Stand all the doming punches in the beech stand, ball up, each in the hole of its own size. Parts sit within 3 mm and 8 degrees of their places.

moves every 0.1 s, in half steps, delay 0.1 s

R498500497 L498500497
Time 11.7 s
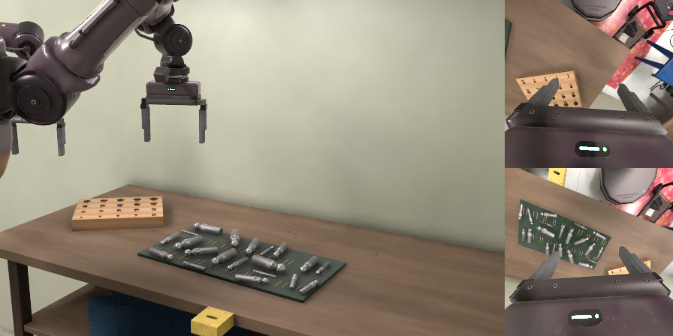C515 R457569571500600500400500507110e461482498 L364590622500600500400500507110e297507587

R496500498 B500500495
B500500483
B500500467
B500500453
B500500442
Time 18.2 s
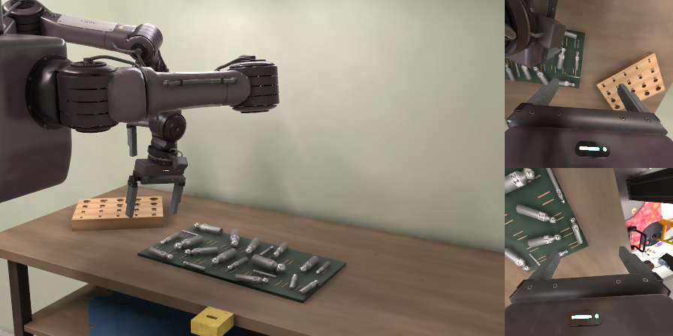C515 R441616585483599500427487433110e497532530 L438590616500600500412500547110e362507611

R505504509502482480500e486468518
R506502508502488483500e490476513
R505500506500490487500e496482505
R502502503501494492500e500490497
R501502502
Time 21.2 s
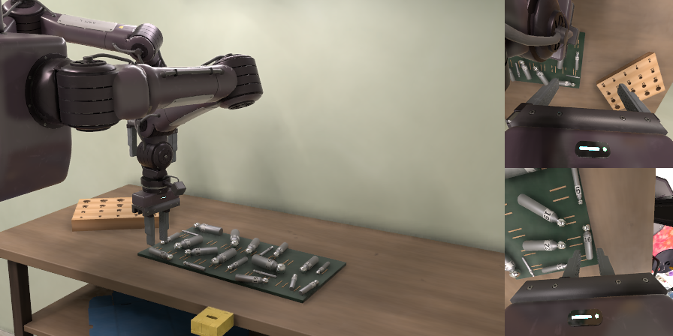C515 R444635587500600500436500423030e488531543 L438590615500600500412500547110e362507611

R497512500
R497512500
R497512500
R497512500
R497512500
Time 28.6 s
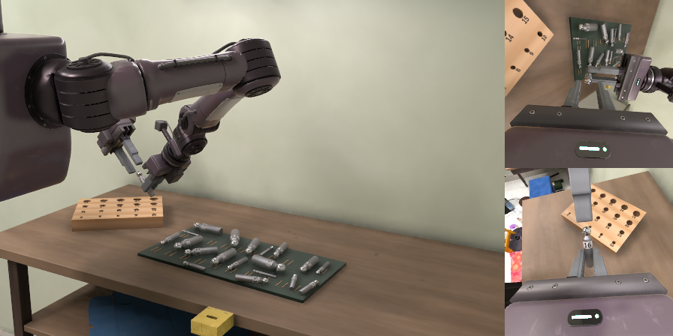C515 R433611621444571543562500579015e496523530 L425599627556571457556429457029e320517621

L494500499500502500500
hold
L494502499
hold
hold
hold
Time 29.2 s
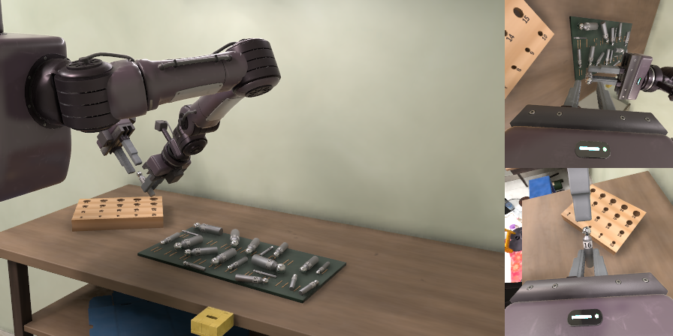C515 R433611621444571543562500579015e496523530 L424599627555571456556429456029e320517621

L504508495
L511518489
L521530481
L526538478
L522532483
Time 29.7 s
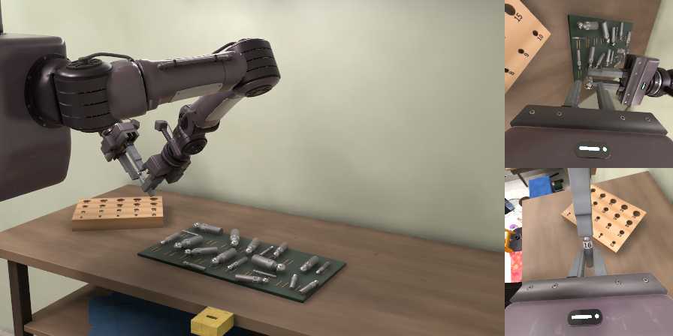C515 R433611621445571543562500579015e496523530 L428604624555571456556429456029e323519621

L514520489
L504510492
hold
hold
L497502500499498498471
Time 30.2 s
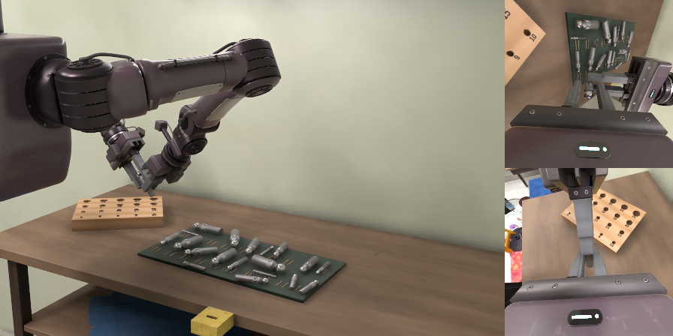C515 R433611621445571543562500579015e496523530 L431608622556571456556429456029e326522622

L497502500
L497502500500500500500
L497500500
hold
hold
R497502500500500500511
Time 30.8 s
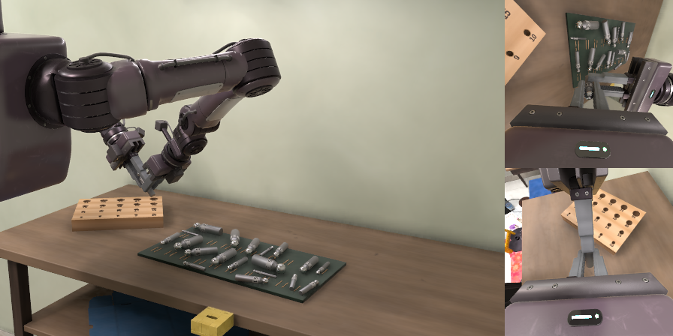C515 R433611621444571544562500579015e496523530 L432608622556570456556429457015e326523622

hold
hold
hold
R498500497 L494500499
R502494493 L491496502
R513488490499502498500 L489490506
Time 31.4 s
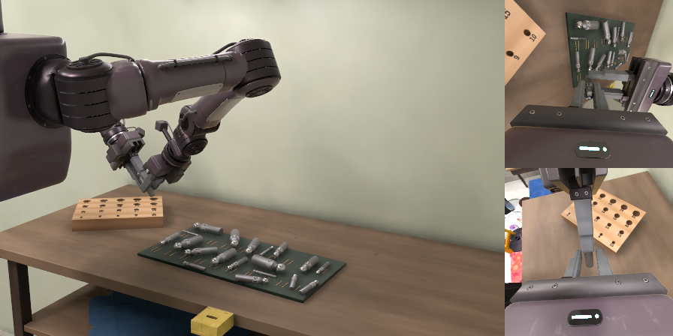C515 R433611621444571544562500579026e496523530 L431608622556570456556429457015e326523622

R532486480496508498500 L481486512503500500500
R553490471490514497500e524498446 L472484517502500503500
R570502466485522497500e526508439 L466490521505500506500
R580514466482530496500 L461502528509498511500
R583522466479532496500 L456512532511498514500e507490499
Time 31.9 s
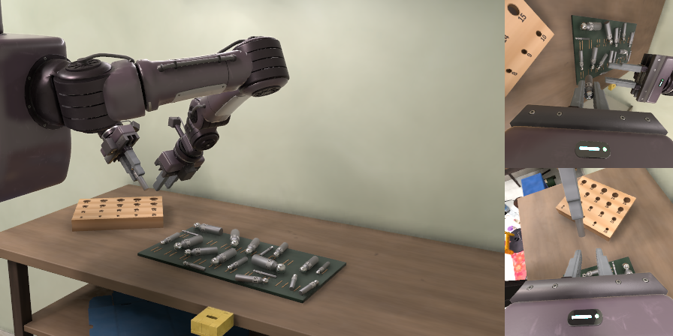C515 R445608615450575544570504571026e500522520 L426605626554573458558432455015e323519621

R583522466479532496500 L453516534509498515500e508498501
R584522465481532495500e513510455 L450518534511498517500e508498501
R583522463481532495500e512518457 L452516533512498516500e514492499
R582522462479532496500 L453514531512498516500e513494500
R583522463479532496500 L452516533512498516500e514500502
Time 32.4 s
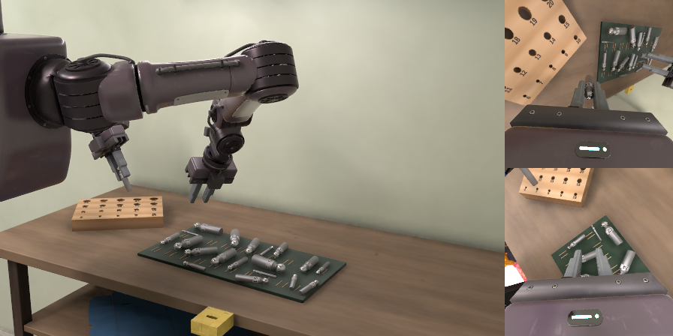C515 R469614605467585542589512545026e503524509 L414608635543584467568446450015e321517621

R583522463481532495500 L450518534511498517500e512504503
R583520463481532495500 L453516534511498517500e515504503
R582520462478532494500 L452516533514498517500e517500502
R584520462478532494500e504518492 L452516533514498517500e517498502
R583520460481532495500 L452514533511498517500e517500502
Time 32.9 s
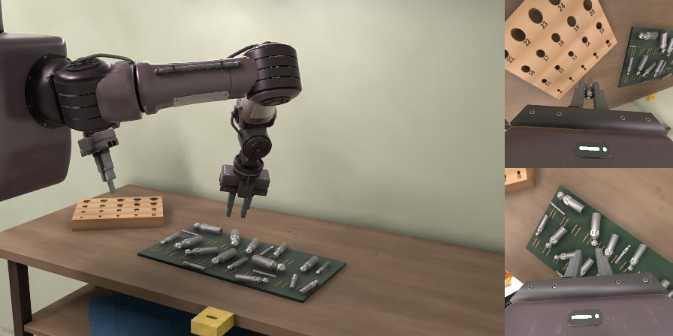C515 R493620595482593532598515513026e504523505 L402613645530593478576463446015e320518621

R582522459481532495500 L452514533511498517500e520500502
R582518462481532495500 L453516534512498516500e518506504
R580518463479532496500 L453516534512498516500e518506504
R579520461479532496500 L453518531512498516500e521506504
R579522461481532495500 L457520529512498516500e521508504
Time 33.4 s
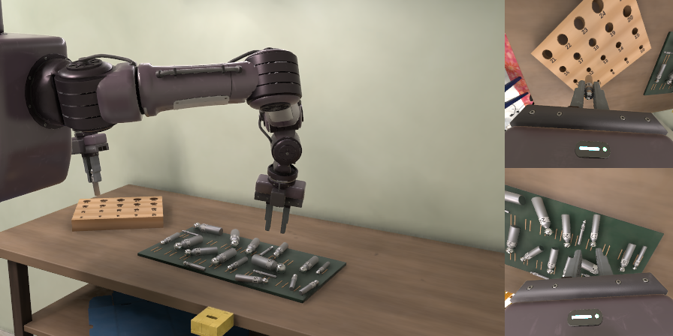C515 R517625584493598518597510480026e504526506 L389617654515598489582482445015e321519621

R570528463481530495500e494526538 L464528523509498515500e525518506
R557536469481528495500e492536545 L472532517510498513500e528518506
R537534479486522495500 L481526512507498509500e526512505
R517524486492512496500 L488516507505498506500
R504512492496506498500 L491508502502500503500
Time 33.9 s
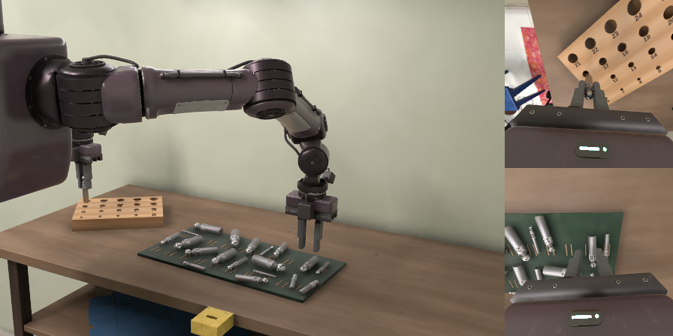C515 R535634576499600502588501453026e503531515 L381624660502600499584498446015e323523622

hold
hold
hold
hold
R496506498 L498504501
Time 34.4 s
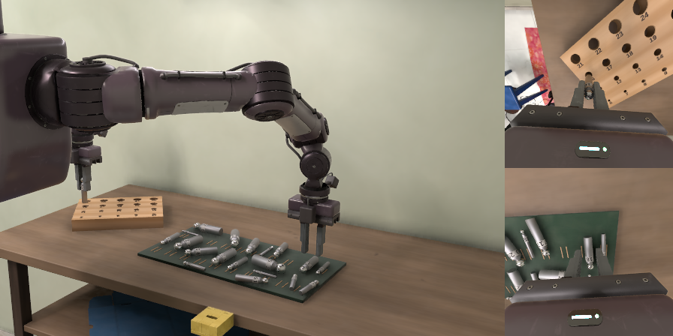C515 R536635575500600500587500451026e502532516 L380625661500600500584500446015e323523622

R495510496 L498508501
R495510496 L498512501
R494508499 L497512502
R494508499 L497512500
R496508498 L497512500
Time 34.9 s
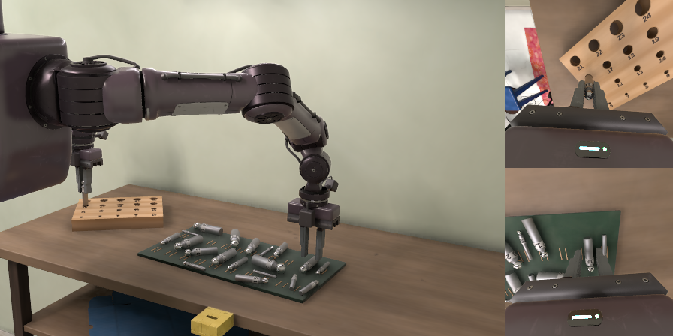C515 R536638575500600500587500451026e502533517 L381627661500600500584500446015e324524622

R496510498 L497512500
R496510498 L497512500
R496510498 L497512500
R496510498 L497512500
R496508498 L497512500
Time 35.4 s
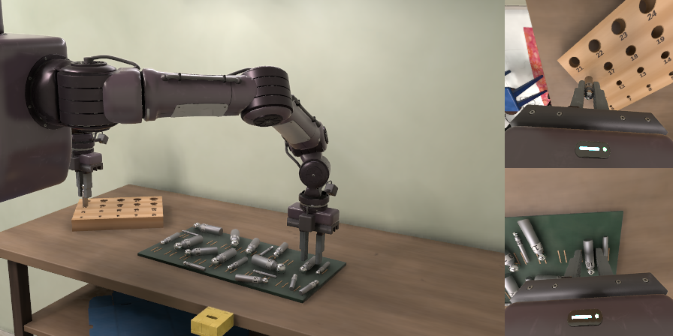C515 R536640575500600500587500451026e502535518 L381630661500600500584500446015e325526623

R496508498 L497512500
R496510498 L497512500
R496508498 L497510500
hold
hold
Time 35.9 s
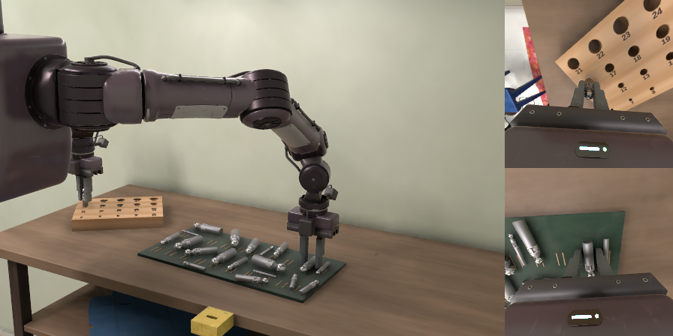C515 R536643575500600500587500451026e502536518 L381633661500600500584500446015e326527623

R495500496500502500474 L497502500502500499510
L497502500502500499508
L497500500500500500500
hold
hold
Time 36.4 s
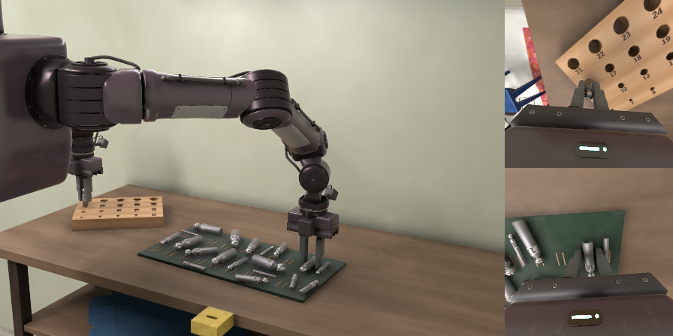C515 R536643575500600500587500450025e502536518 L381633661500600500584500446016e326528623

hold
hold
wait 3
R496498498
hold
R495498496
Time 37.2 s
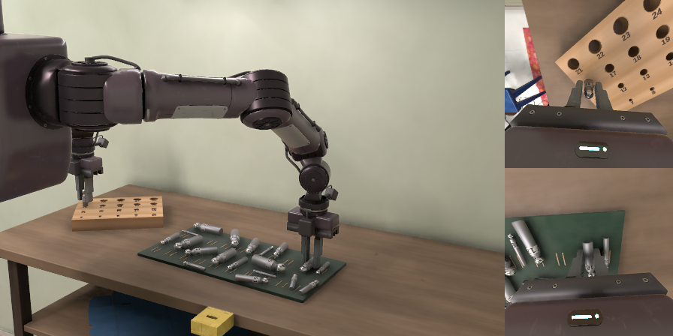C515 R536643575500600500587500450017e502536518 L381633661500600500584500446023e326527623

hold
hold
R496486498 L497492500
R494472499 L497478500
R488452501498506504500 L498458497
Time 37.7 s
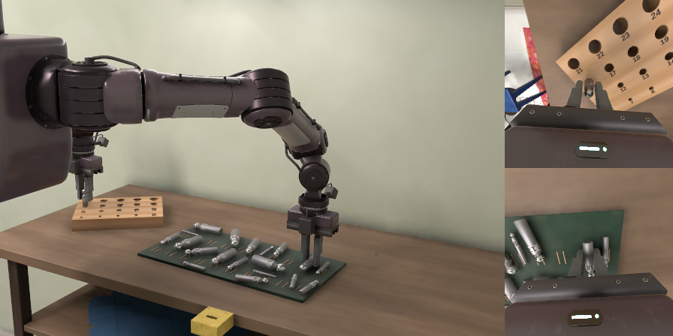C515 R535641575500600500587500450017e502535517 L381632661500600500584500446023e326527623

R475438504496514508500 L501444494500498497500
R448444515493520513500 L511446484497496492500
R423460527491526517500 L520456474496494488508
R404474537490530520500 L530468467495490484500
R397480540489530521500e483504546 L535474460491488479500
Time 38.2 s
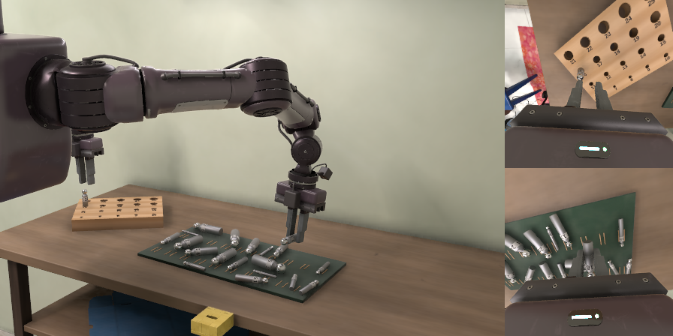C515 R523628580488599496576506436017e501531519 L384618657507600498586493449023e320521621

R395482541489530521500e481494548 L540476456490488477500
R395482541490530520500e481490540 L540474456491488479500e486500498
R394482540490530520500e483498534 L538474455493488478500e488498497
R395482541490530520500e485502532 L538476455493488478500
R395482541490530520500e484504528 L540476456491488479500
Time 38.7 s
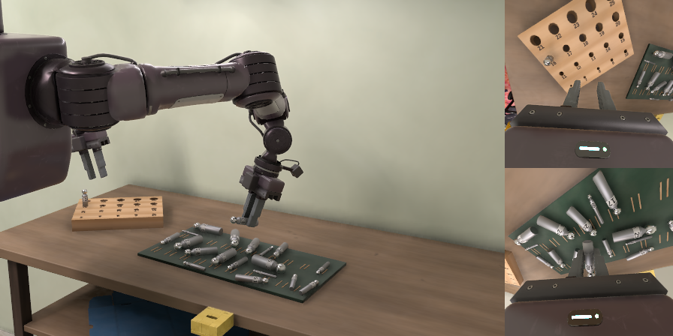C515 R495623591467594493552512416017e497529529 L396611645527596493588472461031e311522620

R396480543490530520500 L538474458491488479500
R395482541490530520500e489512519 L538474458492490476500
R395482544490530520500e489514519 L538474458492490476500
R396480543490530520500e491522515 L538472458493488478500
R396480543490530520500e494530512 L537474456491488479500
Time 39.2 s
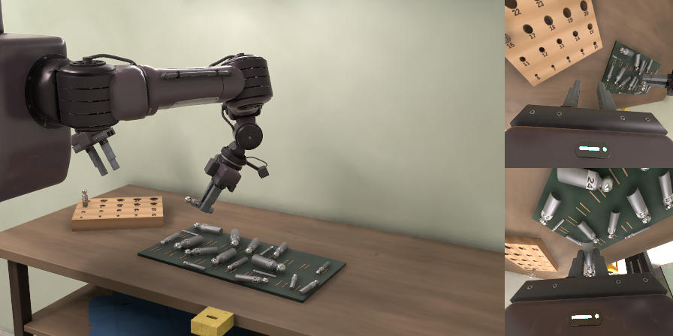C515 R467618604448585496524510403017e493531536 L408603634548587490583451473031e303525617

R398480544492530519500e495534509 L538474458491488479500
R399482546492530519500e493536511 L538476460493488478500
R402482543490528520500e488540507 L537486466493488478500
R408482541492526519500 L534498476492490481500
R432486530495520514500 L526506488493492485500
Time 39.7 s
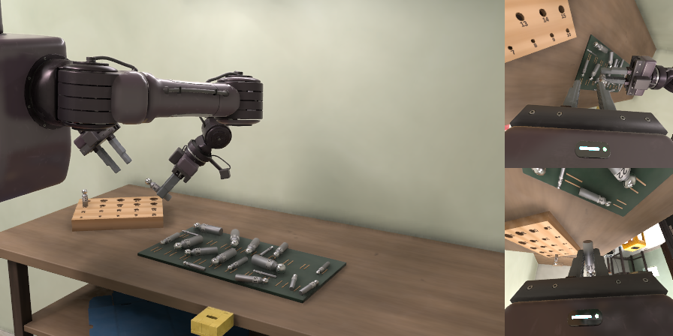C515 R439612616433574505495503400017e490540540 L419598623565575490574434487031e299529616

R458490518496514508500 L517510492497496490500
R479496506 L506508495
R491500502501502502500
R497500500
R499500498500500500500 L496502501
